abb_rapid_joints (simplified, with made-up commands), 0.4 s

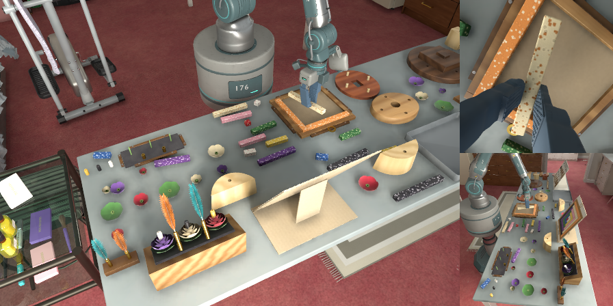R joints -26 28 130 -2 21 1, 410 166 65, 1 1 -100, -44 90 0, 18. Torso joints 161. Base. Camera 1297 -355 860, -67 15 -73, 27 96 -5
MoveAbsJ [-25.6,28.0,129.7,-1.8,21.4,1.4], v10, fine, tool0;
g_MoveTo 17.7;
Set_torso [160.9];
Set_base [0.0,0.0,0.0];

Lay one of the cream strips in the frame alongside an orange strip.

MoveAbsJ [-25.0,26.7,137.5,-3.1,14.9,18.2], v150, fine, tool0;
g_MoveTo 12.1;
